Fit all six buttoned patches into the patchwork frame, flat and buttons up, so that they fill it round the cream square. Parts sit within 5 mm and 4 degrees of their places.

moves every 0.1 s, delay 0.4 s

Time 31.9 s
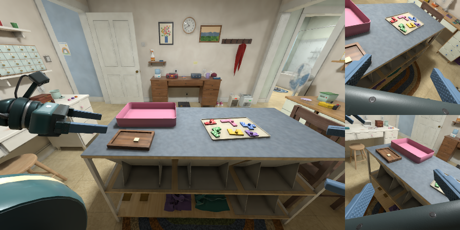C529 R573542287436528572562463569110e625570188 L448546323575545548559485421110e382583260

hold
B501499501
B503497502
B505493504
B508490505
B511486507
B514483510
B517480512
B519478513
B521475514
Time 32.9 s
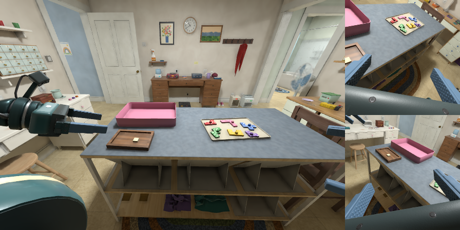C529 R573542287436528572562463569110e625570188 L448546323575545548559485421110e382583261

B523472516
B526469518
B528467519
B529466520
B530465520
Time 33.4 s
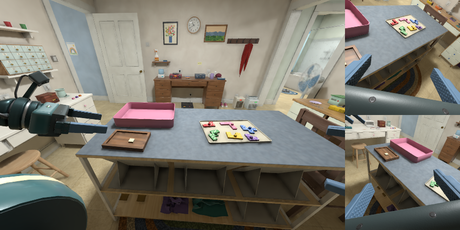C529 R573542287436528572562463569110e625570188 L448546323575545548559485421110e382583260

B531463521
B532462522
B533461523
B534460523
B533461523
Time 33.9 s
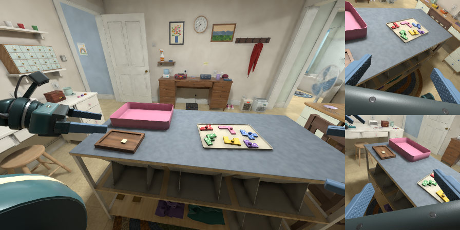C529 R573542287436528572562463569110e625570188 L448546323575545548559485421110e382583261

B534460523
B533461523
B533461522
B532462522
B531463521
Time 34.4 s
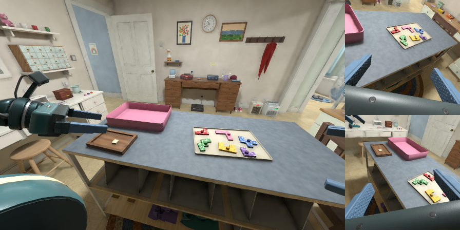C529 R573542287436528572562463569110e625570188 L448546323575545548559485421110e382583261

B530465521
B529466520
B526469518
B524471517
B522474515
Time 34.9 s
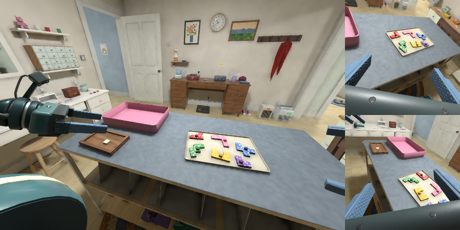C529 R573542287436528572562463569110e625570188 L448546323575545548559485421110e382583260

B521476514
B518478512
B515481511
B512485509
B510488507
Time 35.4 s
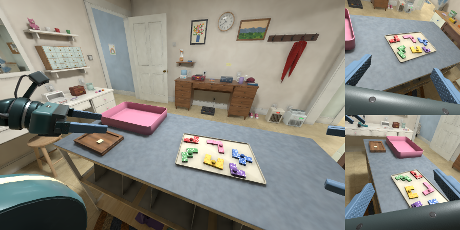C529 R573542287436528572562463569110e625570188 L448546323575545548559485421110e382583261

B508491505
B505495503
hold
hold
hold
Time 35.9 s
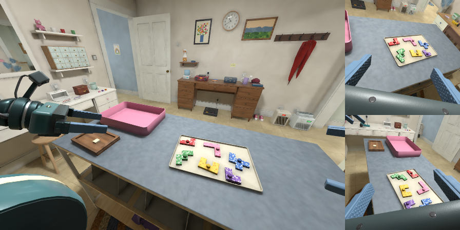C529 R573542287436528572562463569110e625570188 L448546323575545548559485421110e382583260

hold
hold
hold
hold
Le505507508
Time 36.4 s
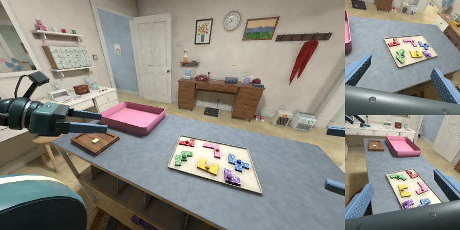C529 R573542287436528572562463569110e625570188 L448546323575545548559485421110e382583261

Le509513516
Le511514520
Le512513521
Le513512521
Le514511521
Le515511521
Le515510522
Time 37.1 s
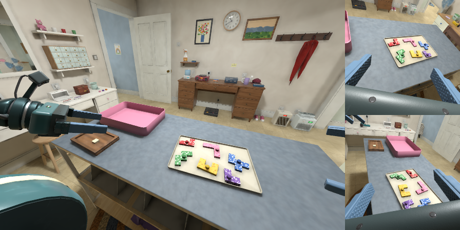C529 R573542287436528572562463569110e625570188 L448546323575545548559485421110e385587266

L502500500500500500460e515508521
L507502500500502501460e507503510
L514506501500504503460e499500501
L526513501500506504460e497496499
L537517502501509505460
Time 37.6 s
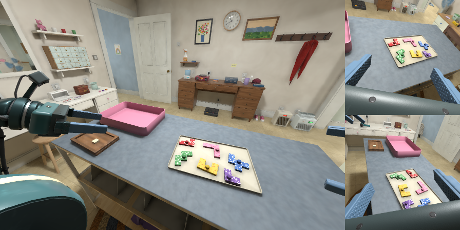C529 R573542287436528572562463569110e625570188 L448546323575545548559485421110e393593277

L545521503501511507460
L550523503501513508462e494485514
L552524503500513508500e494480521
L552523502500513507500e492471524
L546521502501512506500
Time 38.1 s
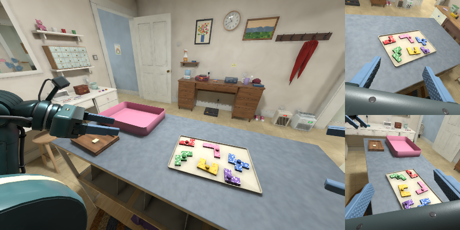C529 R573542287436528572562463569110e625570188 L459551324576549541553489416074e394593280

L539519502501510505500
L535518503500509505500e509480530
L538518503500509506500e529502538
L542518503501510506500e541513540
L546520503501512506500e547513538
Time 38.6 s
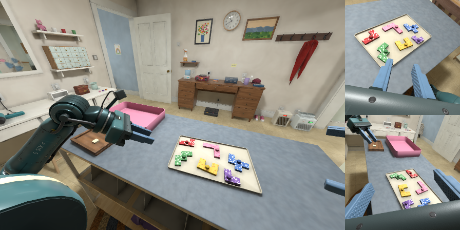C529 R573542287436528572562463569110e625570188 L485563325576560524534496406036e390580290

L549523504501513507500
L551524504501513508500
L552524504501513508500
L552523504501513508500
L552524504501513508500
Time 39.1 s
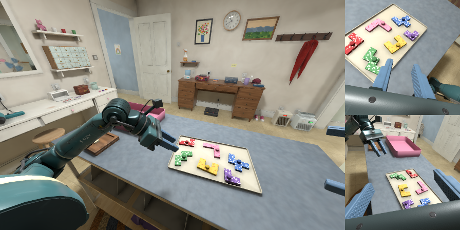C529 R573542287436528572562463569110e625570188 L505573327572568512517499401036e405578308

L551525504501512508500
L550525504501512507500
L547526504501511507500
L542526503501509506500
L533522501501506504500
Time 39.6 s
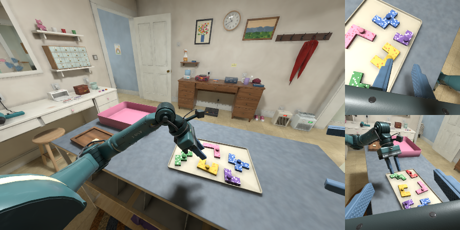C529 R573542287436528572562463569110e625570188 L532586329562579496492501400036e435583321

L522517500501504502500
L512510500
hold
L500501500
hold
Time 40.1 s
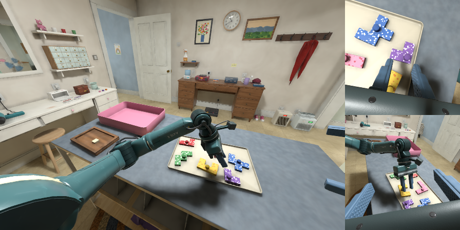C529 R573542287436528572562463569110e625570188 L555599330550585486475499403036e459581323

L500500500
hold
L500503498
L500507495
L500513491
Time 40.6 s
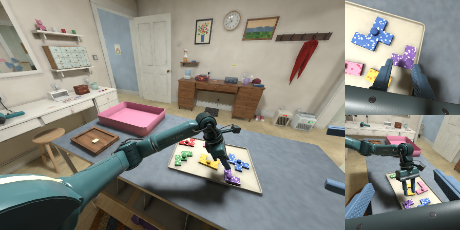C529 R573542287436528572562463569110e625570188 L558602330550586486473500404036e462581322

L501519487
L503522488
L506519492
L507515496
L506512498
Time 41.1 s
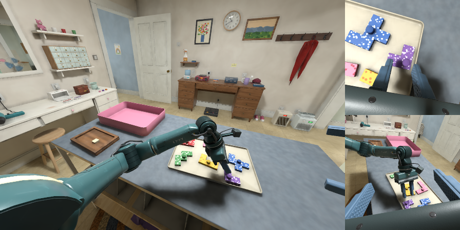C529 R573542287436528572562463569110e625570188 L558606327550586486473500404036e461583321

L505508499
hold
hold
L499500500500500500475
hold
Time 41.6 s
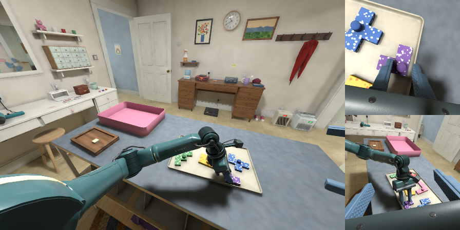C529 R573542287436528572562463569110e625570188 L561614324550586486473500404036e462587319

L500500500
hold
hold
hold
L500500500500500500493
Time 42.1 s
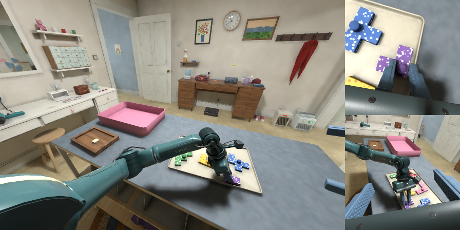C529 R573542287436528572562463569110e625570188 L561615324550586486473500404020e462587318

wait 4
L500493500
L500484500e503496502
L500476500e504493504
L498472501500498500500e502491505
L488474507500493500500
L477480512500487500500
L470488515500483500500
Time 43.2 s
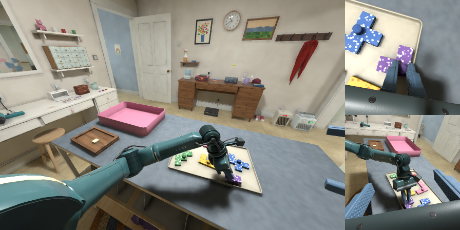C529 R573542287436528572562463569110e625570188 L561611324550586486473500404016e463587319

L468494516500481500500
L467498517500481500500
L466500517499481500500
L466500516499481501500
L467501516500481501500
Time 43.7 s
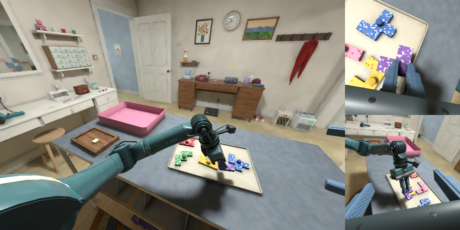C529 R573542287436528572562463569110e625570188 L551600329552586497493500400016e456584321

L467501517500481501500
L466501517500480500500
L465500517500480500500
L466500516500481500500
L466500516500481501500e478501492
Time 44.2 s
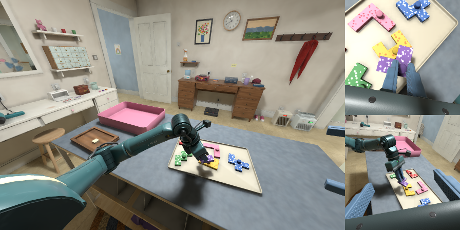C529 R573542287436527572562463569110e625570188 L533600338549586515528500404016e440585320

L465501517500481501500
L465501516500481500500
L465500516500481500500
L465500516500480500500
L464501516499480501500
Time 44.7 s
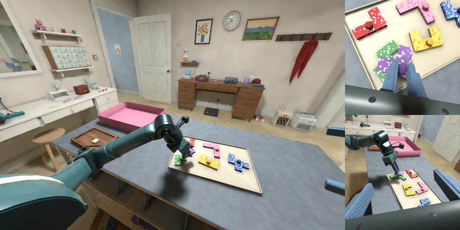C529 R573542287436528572562463569110e625570188 L515600347541586531560500420016e427585317

L465501516500481501500
L465500515500481500500
L464500515500481500500
L464500515500481500500
L464501515500480501500
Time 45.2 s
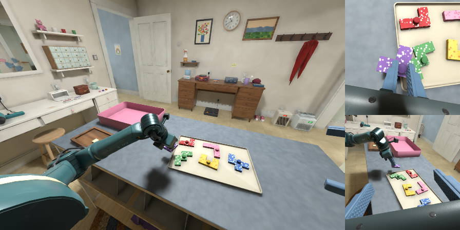C529 R573542287436528572562463569110e625570188 L497600356527586543584500446016e416583313

L464501515500480501500
L465500515500481500500
L464500515500481500500
L464501515500481500500
L464500514500481501500
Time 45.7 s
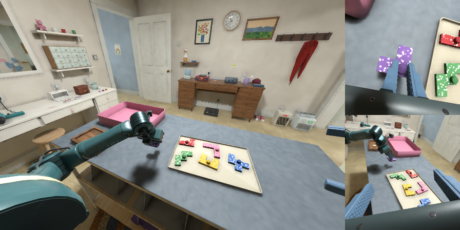C529 R573542287436528572562463569110e625570188 L478600363510586551598500480016e407580309

L464500514500480501500
L464500514500480500500
L464501514500481500500
L464500514500481500500
L464500513500481501500
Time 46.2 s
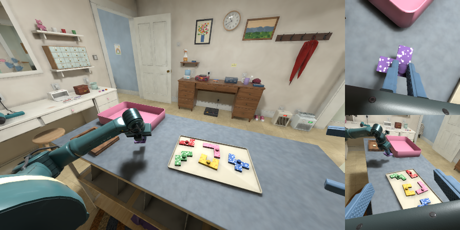C529 R573542287436528572562463569110e625570188 L459600371492586551599500515016e402577306

L464500513500480501500e497494501
L465500513500480500500e497490503
L465500513500481500500
L464500512500481500500
L465500512500481501500e501492505
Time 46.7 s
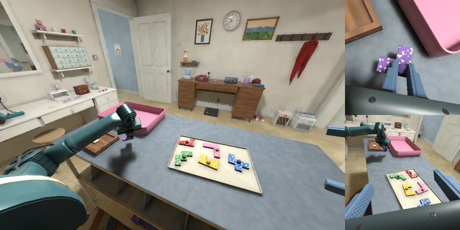C529 R573542287436528572562463569110e625570188 L440601378475586545588500548016e399575306

L465500513500480501500e501489506
L465501513501481500500e502491506
L468504511501482500500e503493506
L472505509500485501500
L481507507500490501500
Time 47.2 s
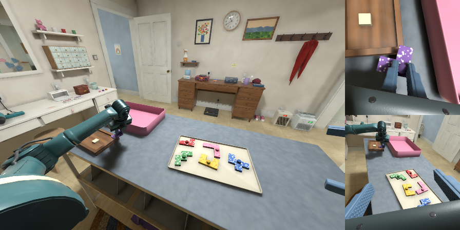C529 R573542287436528572562463569110e625570188 L421601385461586533565500576016e399571307

L490510504500494500500
L495507501
L498503500
hold
hold
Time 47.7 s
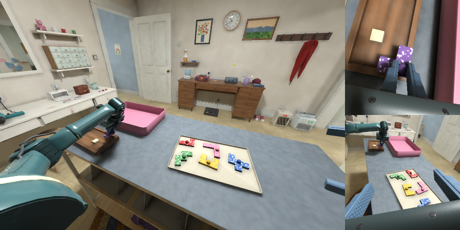C529 R573542287436528572562463569110e625570188 L408603390454586522543500590016e401568311

L499495498
L497491496500499500500
L496498495
L497508496
L499509498
hold
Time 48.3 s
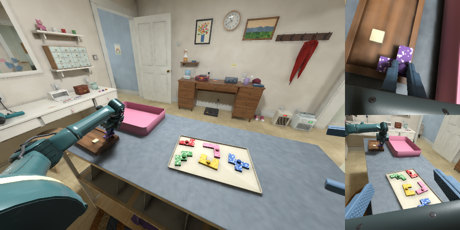C529 R573542287436528572562463569110e625570188 L407604390453586521542500591016e401568310

hold
L500502499
L500504500
L500508500
L500511500
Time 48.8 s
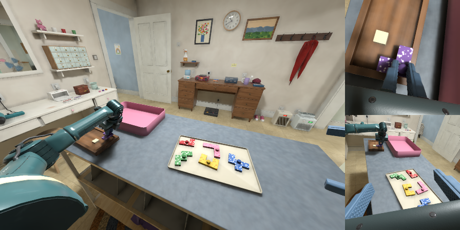C529 R573542287436528572562463569110e625570188 L405605388453586521541500591016e400568309

L500511500
L501508500
L502508500
L503508500
L502506500
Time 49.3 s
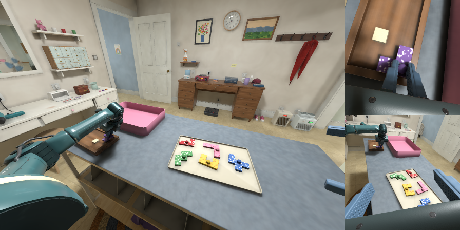C529 R573542287436528572562463569110e625570188 L405609388453586521541500591016e400569309

L501503500500500499510
hold
hold
hold
hold
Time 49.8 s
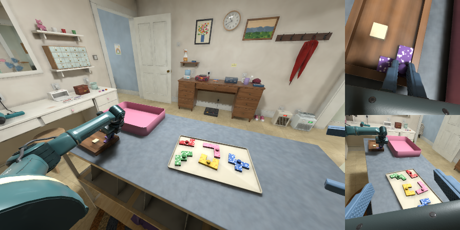C529 R573542287436528572562463569110e625570188 L406612388453586521541500591017e400571309

hold
L500492500
L502484500
L515479499500503500500
L530479498500507500509
L545485497500511500500e508498508
L553493496500514500500e510499509
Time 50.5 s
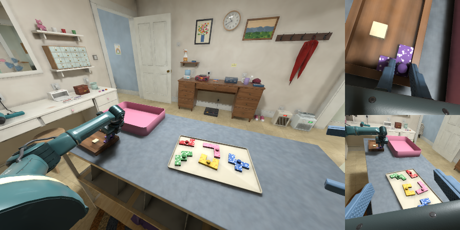C529 R573542287436528572562463569110e625570188 L406612388454586521541500591026e400570309

L558498496500515500500e514502511
L558500496500514500500e517500513
L559500495500514500500e519500514
L558500495500514500500e520498514
L559501495500515500500e523499515
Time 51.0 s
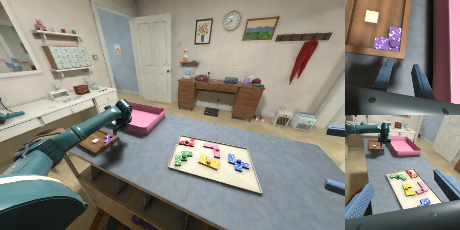C529 R573542287436528572562463569110e625570188 L423603387457586528554500584035e403569312

L558500496500515500500e525494516
L559500495500515500500e528497515
L559499495500514499500
L559501495500515499500e532500513
L559501495500515500500e533495513
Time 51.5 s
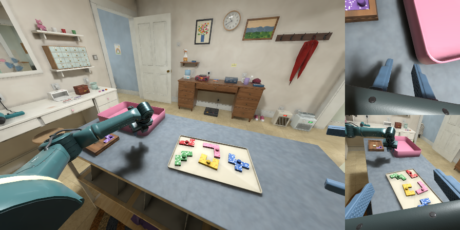C529 R573542287436528572562463569110e625570188 L454603384465586538574500568035e414569319

L558500495500514500500e535495511
L559499495500514500500
L559500495500515499500
L558501495500515499500
L554501495501513500500
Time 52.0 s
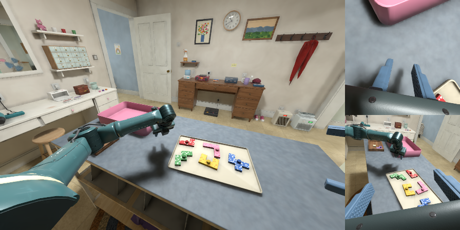C529 R573542287436528572562463569110e625570188 L485603382476585546589500545035e430567326

L547503495501512500500
L534507496500509499500
L520508498500505499500
L509505500
L504502500500501500500
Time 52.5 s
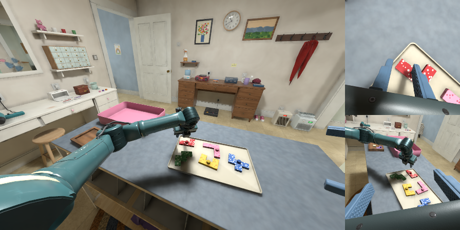C529 R573542287436528572562463569110e625570188 L515603379489585551598500521035e450567329

L500500500
hold
L498501500
L495504498
L491508496
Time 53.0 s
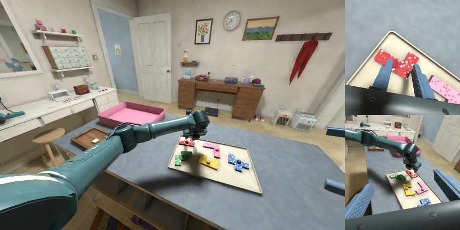C529 R573542287436528572562463569110e625570188 L526606378493585552599500512035e458568328

L490513499
L492517503
L495516506499500500500
L498513506
L500506504
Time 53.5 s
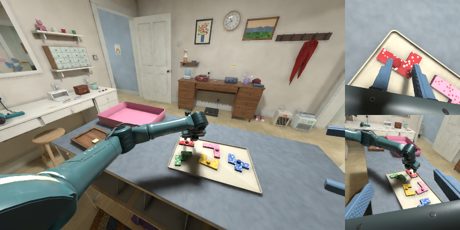C529 R573542287436528572562463569110e625570188 L524607377494585552599500512035e455569328

hold
hold
L500500500500500500475
hold
hold
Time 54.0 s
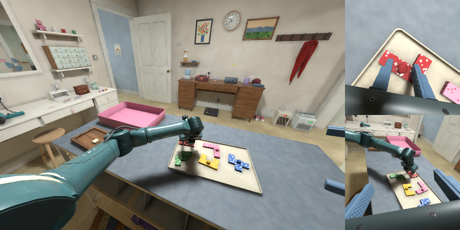C529 R573542287436528572562463569110e625570188 L521614379494586551599500512035e454571327

hold
hold
hold
L500500500500500500493
hold
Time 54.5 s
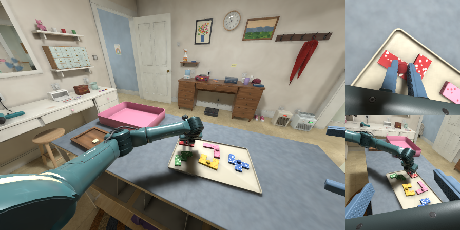C529 R573542287436528572562463569110e625570188 L521614379494586551599500512017e454571327

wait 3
L500492500
L500484500
L499475501
L496472500
L480473499500501500500
L462480498500502500500
L449489497500502500500
L443497497500503500500
